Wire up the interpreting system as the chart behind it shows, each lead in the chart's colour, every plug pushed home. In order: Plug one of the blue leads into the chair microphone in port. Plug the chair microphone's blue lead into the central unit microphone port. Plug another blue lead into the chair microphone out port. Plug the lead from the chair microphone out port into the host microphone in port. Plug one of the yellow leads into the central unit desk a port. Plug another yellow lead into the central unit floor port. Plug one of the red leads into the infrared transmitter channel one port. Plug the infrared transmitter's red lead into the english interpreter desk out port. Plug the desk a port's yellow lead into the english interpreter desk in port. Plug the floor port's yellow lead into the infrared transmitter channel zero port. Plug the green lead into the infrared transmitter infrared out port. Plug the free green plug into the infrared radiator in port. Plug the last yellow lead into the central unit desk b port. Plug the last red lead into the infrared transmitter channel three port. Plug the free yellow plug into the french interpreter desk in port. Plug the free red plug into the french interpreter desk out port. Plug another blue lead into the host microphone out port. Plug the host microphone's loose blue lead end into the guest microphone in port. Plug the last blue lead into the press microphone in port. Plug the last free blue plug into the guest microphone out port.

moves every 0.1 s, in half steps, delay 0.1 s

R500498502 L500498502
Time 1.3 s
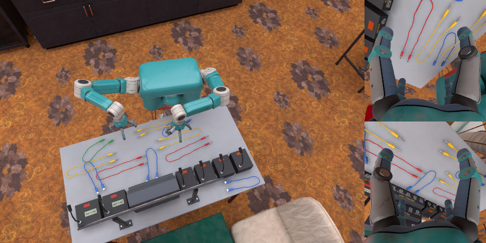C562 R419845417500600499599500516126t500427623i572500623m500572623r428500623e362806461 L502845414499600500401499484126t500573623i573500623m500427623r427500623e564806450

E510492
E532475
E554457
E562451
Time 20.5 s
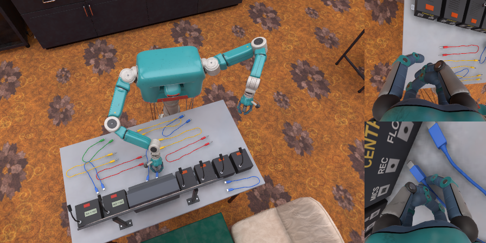C562 R467915370503587451496549587000t500514599i510500623m500485577r490500623e401846423 L603845445489590459476457413000t500486600i512500623m500515577r488500623e628796537

hold
Ri490500494 Lt500491486
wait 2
Rr509500494
hold
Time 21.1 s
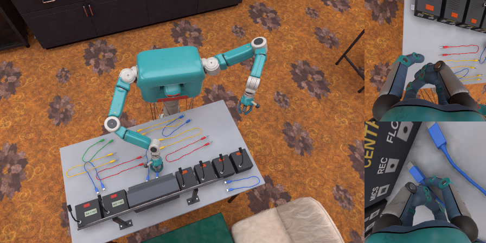C562 R467915370503587451496549587000t500515599i507500621m500485577r493500621e401846423 L603845445489590459476457413000t500485599i512500623m500515578r488500623e628796537

hold
R504478515
R512456528
R523438544498494500500
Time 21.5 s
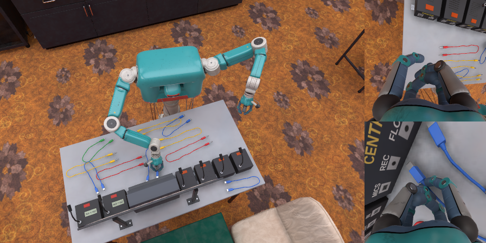C562 R468912372503587451496550587000t500515598i507500621m500485578r492500621e401846423 L603845445489591459476457413000t500486600i512500623m500515577r488500623e628796537

R535430559498488502500
R550434567500482502500
R567448572500476502500
R582472568498472502500
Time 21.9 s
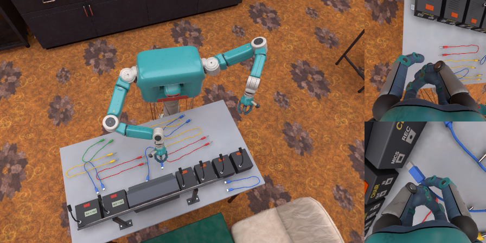C562 R477899385508586450486550585000t500515599i507500621m500485578r492500621e401840421 L603844445489590459476457413000t500485599i512500623m500515578r488500623e628796537

R588498555498472502500e562504490
R570530518500480500500e558516495
R546554481500488500500
R523552469
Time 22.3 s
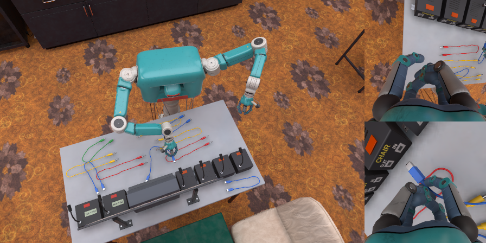C562 R493901392515586451472551581000t500515599i507500621m500485577r492500621e413841419 L603845445489590459476457413000t500485599i512500623m500515577r488500623e628796537

R512538476
R504518487
hold
hold
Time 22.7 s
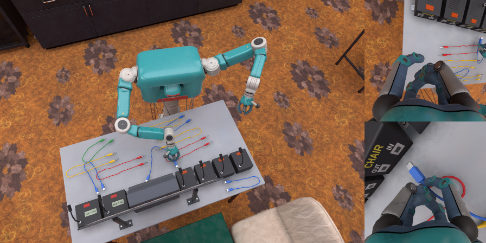C562 R496909388516586451470551581000t500515598i507500621m500485578r492500621e417846420 L603845445489590459476457413000t500485598i512500623m500515577r488500623e628797537

hold
R509500485498502502500
R517502470495504503500
R517500468498504502500
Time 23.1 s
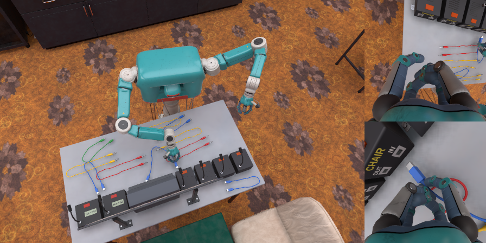C562 R497909385515586450471552580000t500515599i507500621m500485577r492500621e418846420 L603844445489590459476457413000t500485599i512500623m500515577r488500623e628797537

R512498474
R505498485
hold
hold
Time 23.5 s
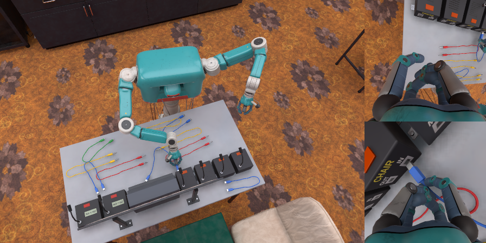C562 R499909380514585450472552581000t500515598i507500621m500485577r492500621e423846421 L603845445489590459476457413000t500486600i512500623m500515577r488500623e628797537

hold
R500496500502498502500
R500496498503498505500
R501496494
R501498492
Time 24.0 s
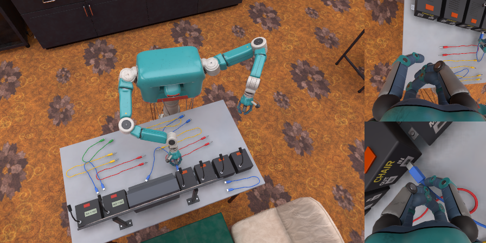C562 R499909380513586451470551581000t500515599i507500621m500485577r492500621e423845420 L603845445489590459476457413000t500485599i512500623m500515577r488500623e628797537

R503496492
R503496494
R503496494
R503498492
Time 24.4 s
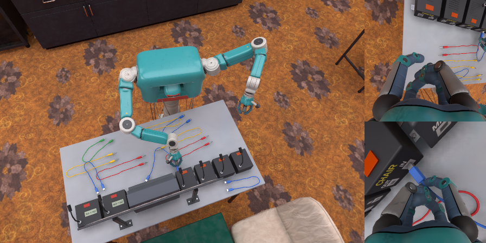C562 R499909379512586451470550581000t500515599i507500621m500485577r492500621e424845420 L603845445489590459476457413000t500485599i512500623m500515577r488500623e628797537

hold
hold
hold
R502496490
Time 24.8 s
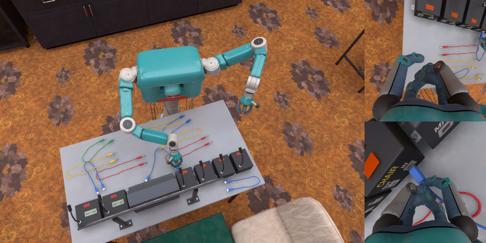C562 R500909378512586451470550581000t500515598i507500621m500485577r492500621e425845420 L603844445489590459476457413000t500485598i512500623m500515577r488500623e628797537

R505496483
R506496479500500500500
R506496475
R507496473
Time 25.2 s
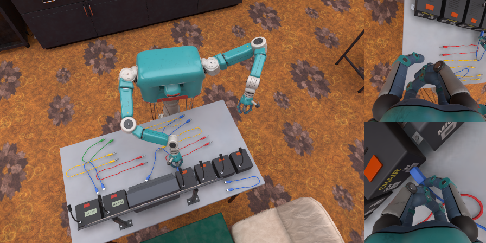C562 R500909376512587452469549582000t500515599i507500621m500485577r492500621e426845421 L603844445489590459476457413000t500485599i512500623m500515577r488500623e628797537

R509496473
R509494471
R507494473
R506494479
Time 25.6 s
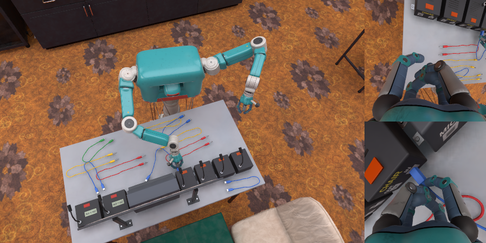C562 R501910376512588453469548582000t500515599i508500620m500485577r493500620e428845421 L603844446489590458476457413000t500486599i512500623m500515577r488500623e628797537

R502494486
R499494492
R498494498
R498496500
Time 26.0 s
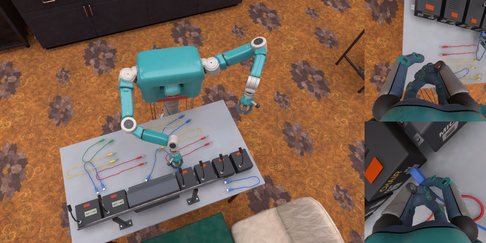C562 R501909376512587452469549582000t500515598i507500621m500485577r492500620e427845421 L603844445489590459476457413000t500485599i512500623m500515577r488500623e628797537

hold
hold
Ri505500500r495500500
Ri507500500r493500500
hold
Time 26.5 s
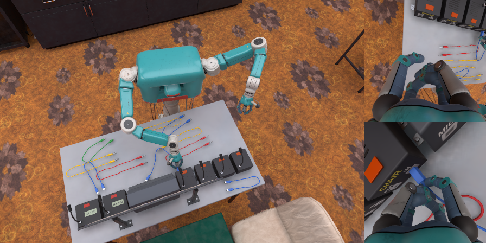C562 R500909376512587452470550581000t500515599i508500621m500485577r491500621e426845421 L603844445489590459476457413000t500485600i512500623m500515577r488500623e628797537

Ri506500500r493500500
Ri501500501r499500501
Ri499500502r502500502
Ri497500501r505500501
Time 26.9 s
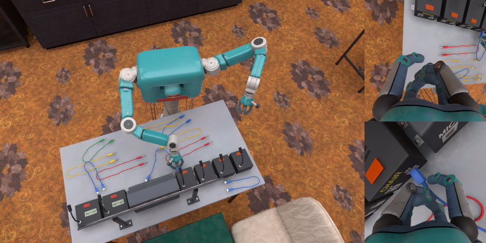C562 R500909376512587451470550581000t500515598i514500621m500485577r485500621e426845421 L603845445489590459476457413000t500485598i512500623m500515577r488500623e628797537

Ri498500501r503500501
Rr502500501
hold
hold
R496472510
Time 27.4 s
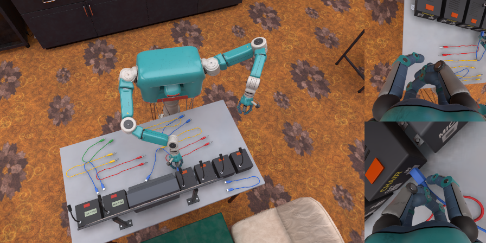C562 R500909376512587452470550581000t500516598i512500623m500485577r488500623e426845421 L603845445489590459476457413000t500485599i512500623m500515577r488500623e628797537

R491444519500502500500
R476420522500518500500
R458412521500540498500e475454490
R428426506500560498500e469460493
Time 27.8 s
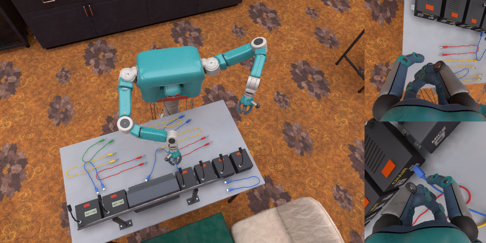C562 R497897379508587451478550584000t500515598i512500623m500485576r488500623e423840419 L603845445489590459476457413000t500485598i512500623m500515577r488500623e628797537

R402450490500572498500
R388480477499578496500
R387504471499576496500
R399528471500560498500
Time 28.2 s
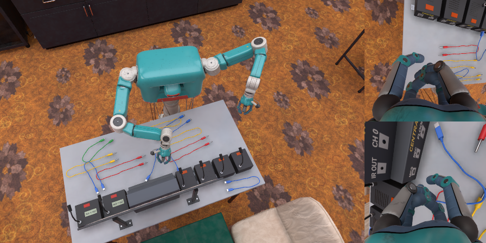C562 R475889376484586452525550583000t500515597i512500623m500485577r488500623e414835418 L603845445489590459476457413000t500485599i512500623m500515577r488500623e628796537

R416546478500540500500t500508487
R442548484
R465538492498506500500t500508487
R482520497
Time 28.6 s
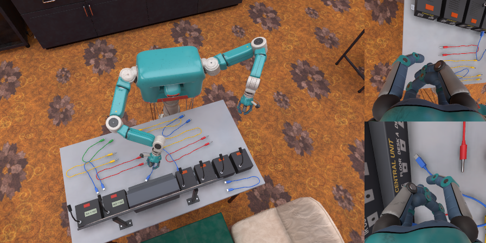C562 R459898372474587457545550574000t500515598i512500623m500485576r488500623e407840420 L603845445489590459476457413000t500485599i512500623m500515577r488500623e628796537

R494506499
Rt500508487
hold
hold
hold
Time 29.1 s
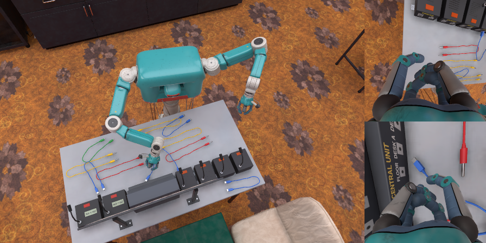C562 R457900371473586457546550573000t500515598i512500623m500485576r488500623e405841421 L603845445489590459476457413000t500485599i512500623m500515577r488500623e628796537

R498514489500498500500
R496534477t500508487
R493548470502498500500
R492550472
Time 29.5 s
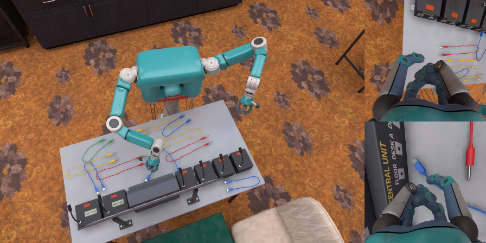C562 R457905368474587457545550574000t500515597i512500623m500485576r488500623e406843421 L603845445489590459476457413000t500485600i512500623m500515577r488500623e628796537

R495546483500498500500t500508488
R497534493
R500518500t500508487
hold
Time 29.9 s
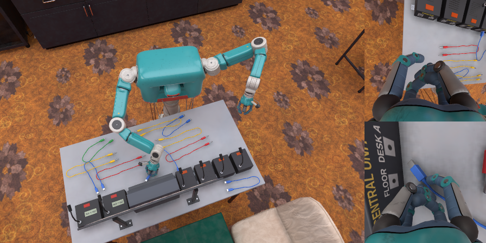C562 R456915365474587458544550575000t500515599i512500623m500484576r488500623e409848422 L603845445489590459476457413000t500485598i512500623m500515577r488500623e628796537

hold
Rr499500500
R500500502498500498500
Rr498500501
Ri500500501
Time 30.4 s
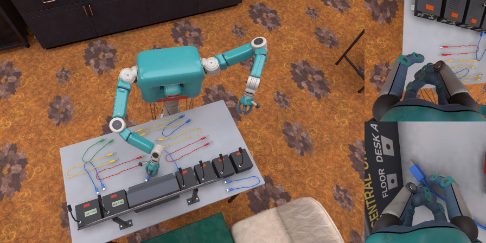C562 R456915365475587457545550574000t500515597i512500623m500485576r489500623e409848422 L603845445489590459476457413000t500485599i512500623m500515577r488500623e628796537

Rr497500502
Ri499500502
Ri492500499r507500498
Ri486500492r514500492
hold
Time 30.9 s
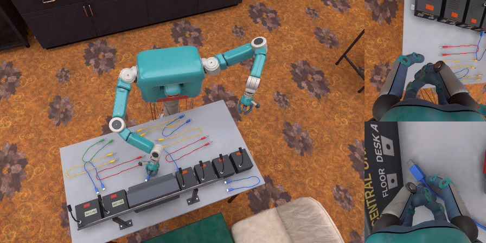C562 R456915365475587457545550574000t500515598i508500623m500484576r490500623e409848422 L603844445489590459476457413000t500485598i512500623m500515577r488500623e628796537

Ri491500493
Ri491500494r509500495
hold
hold
hold
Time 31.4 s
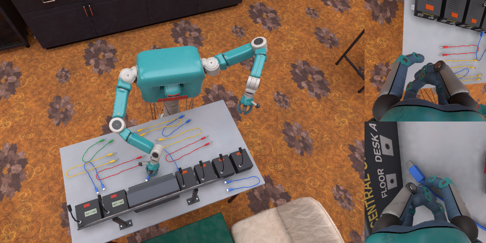C562 R456915365475587457545550574000t500515597i508500621m500485576r493500621e409849422 L603845445489590459476457413000t500485599i512500623m500515577r488500623e628796537

Ri491500495
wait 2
R510478512
R521456522500496500500
R531436534500480500500
